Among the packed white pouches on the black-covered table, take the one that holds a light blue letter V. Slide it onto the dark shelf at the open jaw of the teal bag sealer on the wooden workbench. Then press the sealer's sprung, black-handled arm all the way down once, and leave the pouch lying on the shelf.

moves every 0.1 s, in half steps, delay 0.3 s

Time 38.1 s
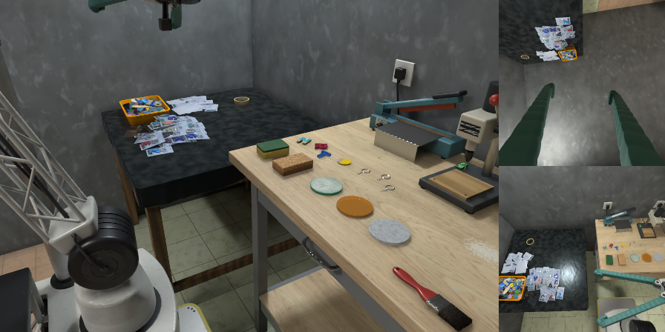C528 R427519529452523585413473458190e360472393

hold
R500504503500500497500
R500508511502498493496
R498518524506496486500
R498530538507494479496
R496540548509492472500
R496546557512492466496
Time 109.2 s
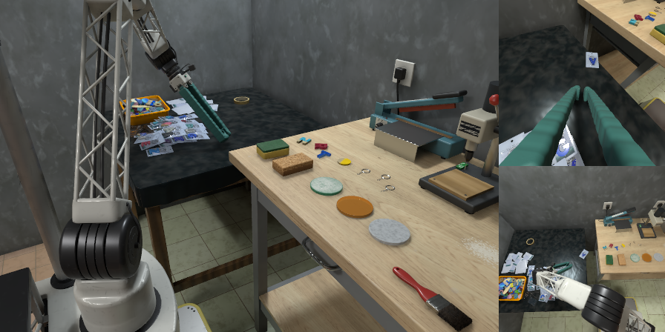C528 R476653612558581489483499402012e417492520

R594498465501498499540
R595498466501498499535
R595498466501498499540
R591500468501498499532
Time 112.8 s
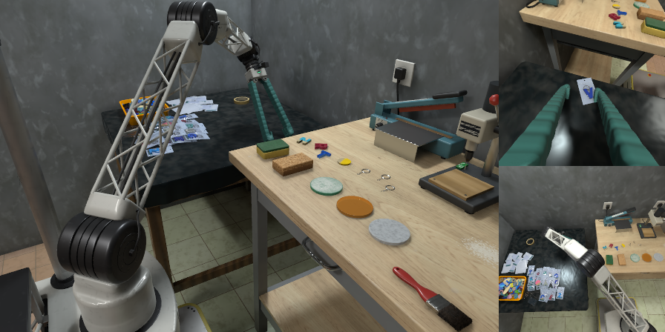C528 R535657618533581451420497440086e462530552

R503496500
R501486499503500497487
R489478500
R475476500501500499468
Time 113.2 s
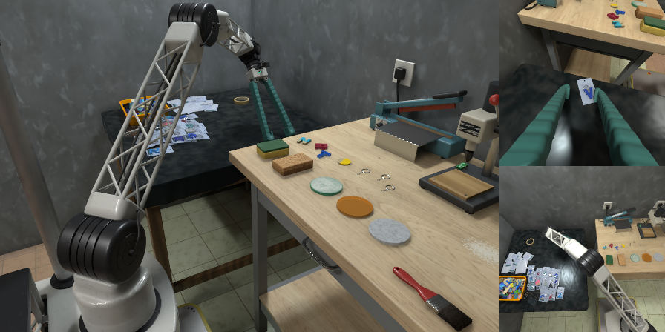C528 R536657618533581451419498442086e463531553

R460484502
R455492502499502499460
R450500503500502500460
R453502501500502500460
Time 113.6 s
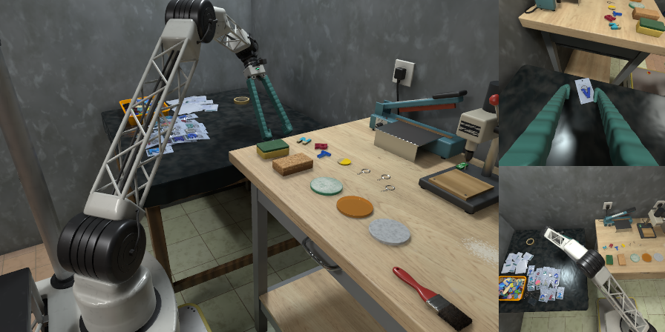C528 R532653618534581452419500442085e461528551

R462498501500502500460
R472502502499502501467
hold
hold
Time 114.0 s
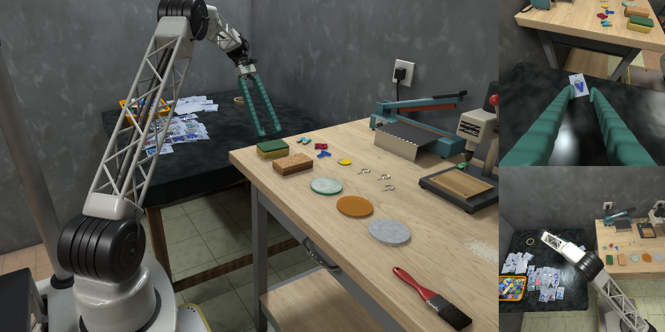C528 R522652618535580452418501442052e456526551

R501506499
R500514500
R501520499
R503518497
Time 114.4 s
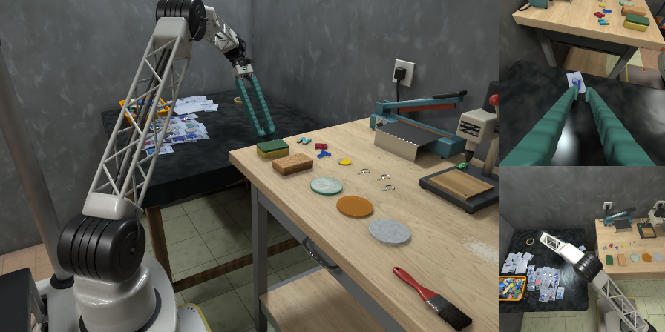C528 R520653619534580451418500443024e454526552

R510512493
R517504489
R523500486
R524498485
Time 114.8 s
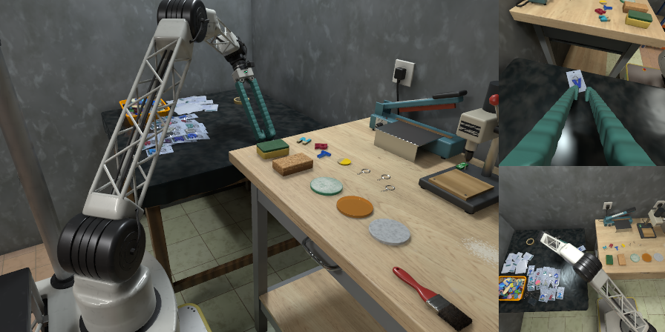C528 R520657618534580451418500443024e455528553

R526500483
R526500483
R527500485
R527500485
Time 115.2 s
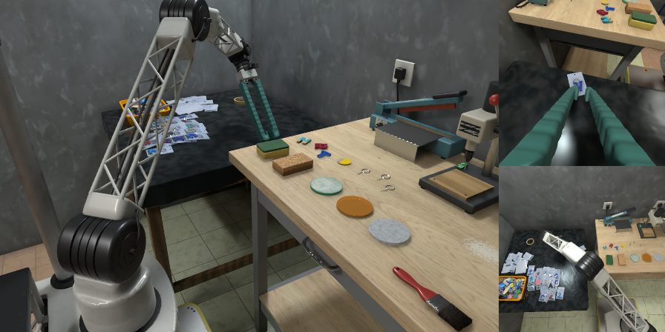C528 R525657615534580451418500443024e457527551

R523502486
R517502489
hold
hold
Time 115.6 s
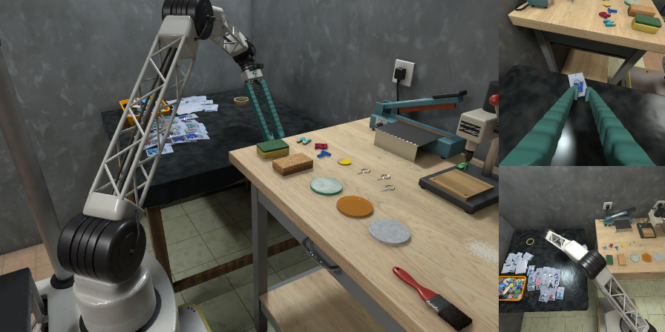C528 R530657612534581451418500443024e460525549

R501500499
hold
hold
hold
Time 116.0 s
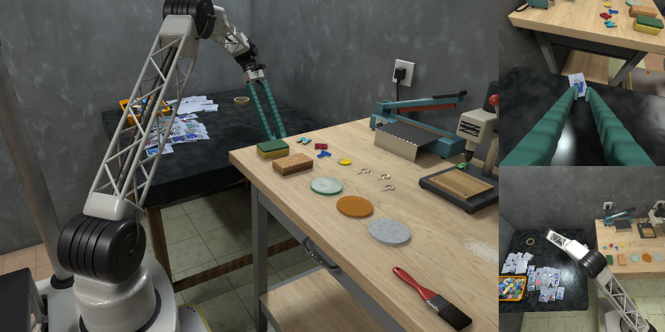C528 R532657611534581451418500443023e461525548

R504500496
R507500493
R511500492
R511502492
R510502490
R509500492
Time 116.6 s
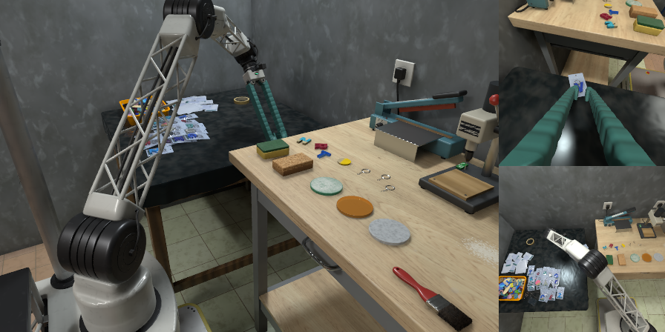C528 R533657611534580451418500443024e461524548

R506490494
R504482496500500500514
R513474490501500501500
R527474479503502503535
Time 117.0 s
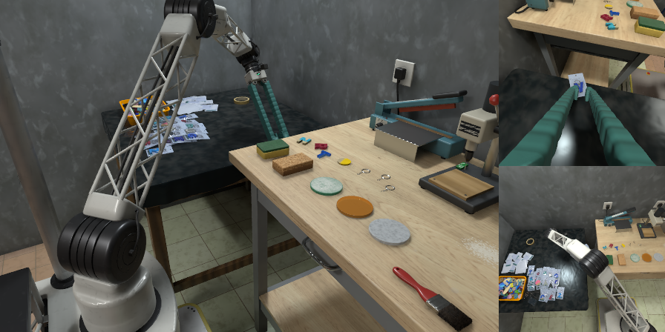C528 R535657609534580451418500443024e462523547

R542482468503502503500
R550492463504502501540
R554498461504502501540
R552498461503502503540
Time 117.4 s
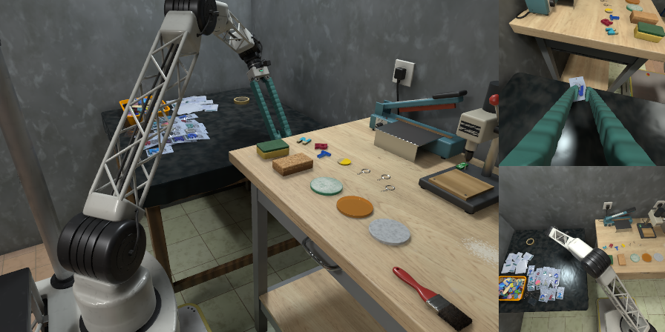C528 R538652607533581452418500443024e464521544

R540502470503500503540
R524500482503500500532
R511498492
hold
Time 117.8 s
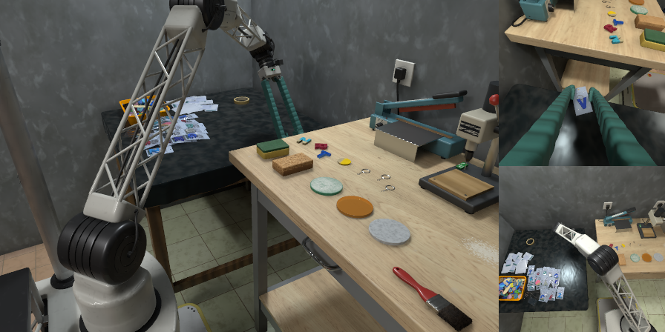C528 R548651599531583454417500445053e470516537

hold
hold
R500506497500502500500
R500514494500504500500
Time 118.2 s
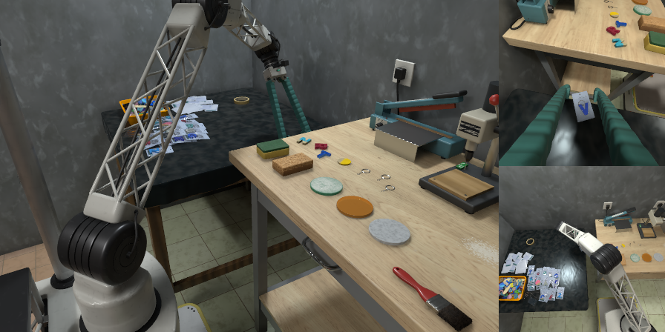C528 R552651597530584455417500445085e472515535

R500526492500506500500
R499530493500508500500
R499532496
R499528499
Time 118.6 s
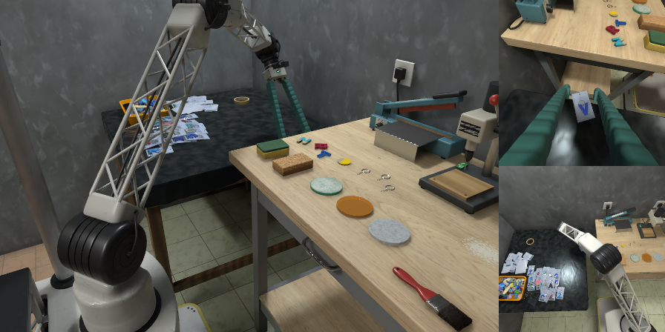C528 R552653596530584454416500446085e472515536

R493520496
R486512491
R479512487
R476506487
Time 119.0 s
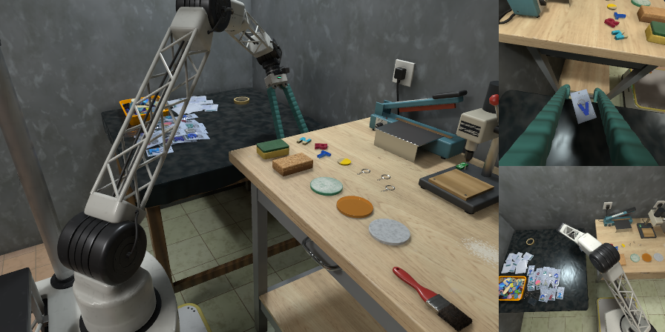C528 R552659595528584453414500449085e474518538

R475500488
R476498487
R476496487
R478496485
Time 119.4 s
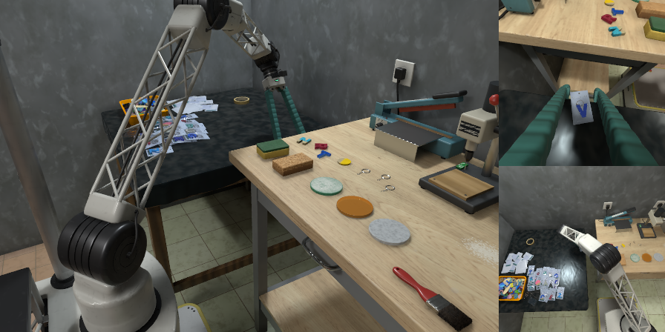C528 R548661593528584453414501449086e472516536

R482498487
R486500488
hold
R497498497
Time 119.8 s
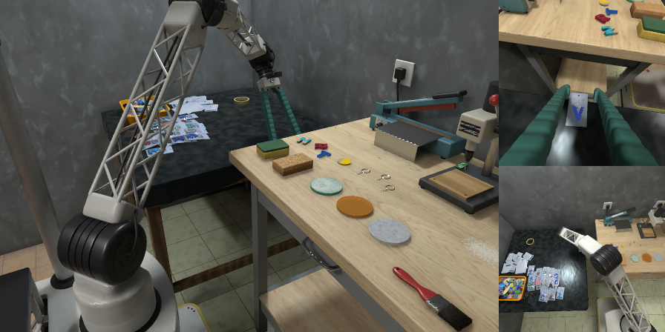C528 R543661590528584453414501449085e469513534

hold
hold
hold
hold
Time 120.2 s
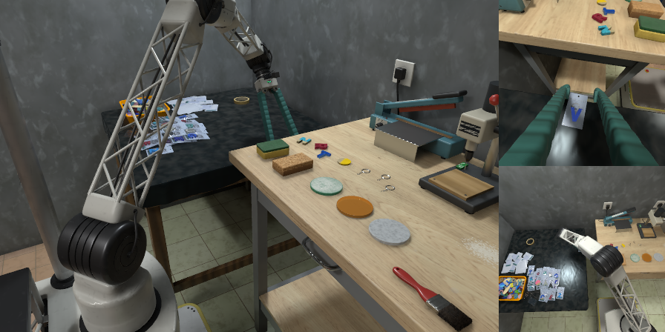C528 R541661589528584453414500449085e468512533

hold
R501500499
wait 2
R500498500
hold
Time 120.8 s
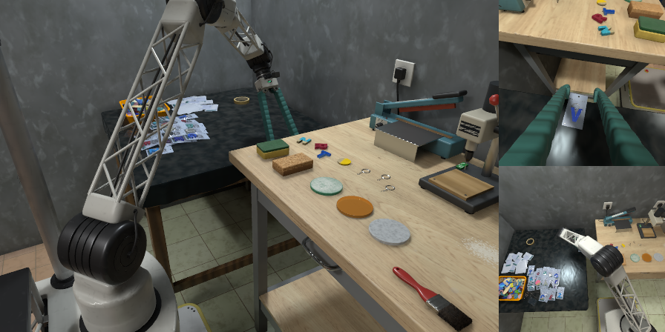C528 R542661589528584453414500449085e468512533

hold
R500500500500502500500
R501500501500504500497
R503500503500504500500
R504500501500506500495
R504500501500506500500
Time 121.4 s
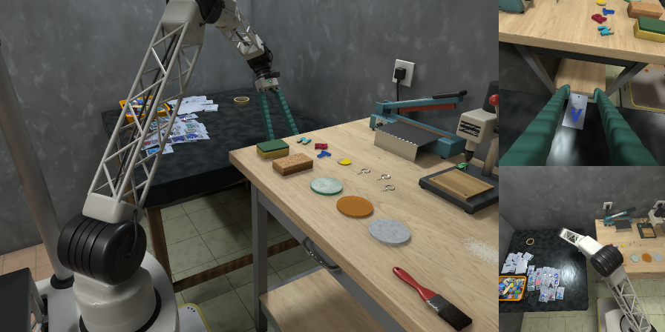C528 R542661589528584453414500449085e469512533

R504502504500506500500
R503500506500506500497
R503502503500506500496
R501500501500506500500
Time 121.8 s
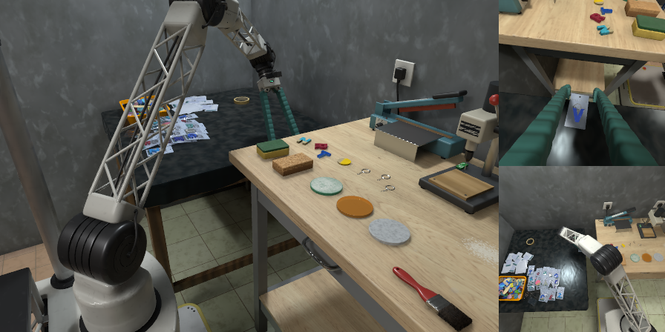C528 R543661589526584452412500453080e470513534

R503500503
hold
hold
R500498503500502500482
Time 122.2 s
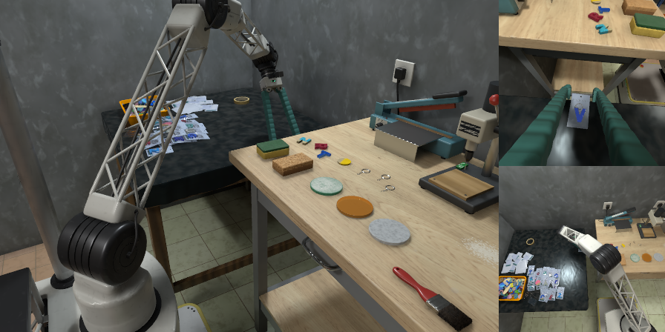C528 R543661590524584451410500457077e472515536

hold
R500498503
hold
hold
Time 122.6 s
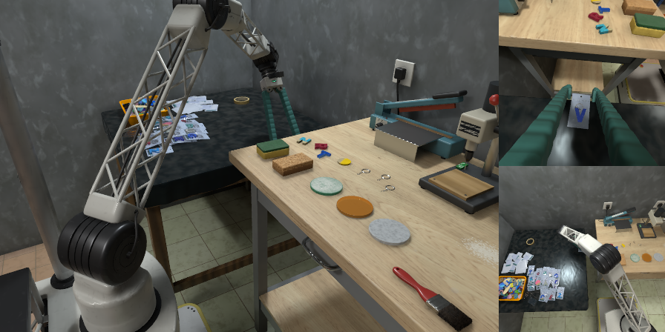C528 R543661590523584451410500457069e472516536

hold
R499498501500500500496
hold
hold
R499500501500502500500
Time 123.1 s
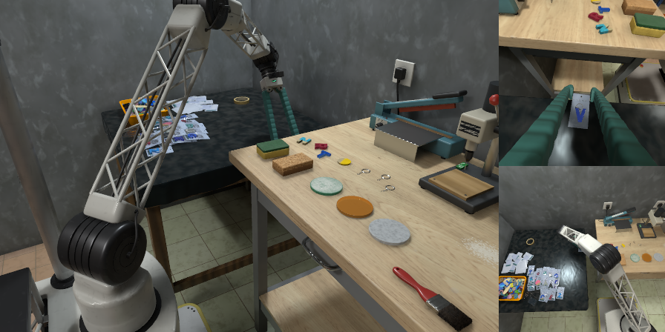C528 R543661590524584451410500457060e472516536

hold
R501500501500502500496
R501500501500502500509
R499500501500500500490
